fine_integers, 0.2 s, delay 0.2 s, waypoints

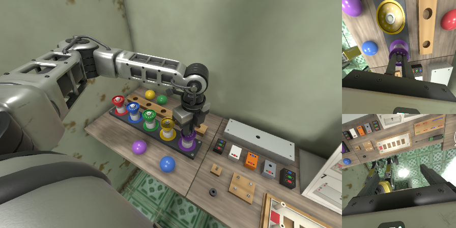R 265 -306 1211, 0 0 -100, 0 -100 0, 110. L 394 155 924, 0 -1 -100, 92 -39 1, 16. Base. Head 33 46. Camera 108 44 1317, 58 38 -72, 55 -84 0
26500,-30576,121092,-31408,7,-9,11000,39381,15534,92426,26078,17374,10,1601,0,0,0,5778,7985

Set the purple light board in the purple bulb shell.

26481,-30525,121128,-31416,9,-13,11000,39340,15146,92146,26167,17442,-32,1191,-76,8,6,5644,7962
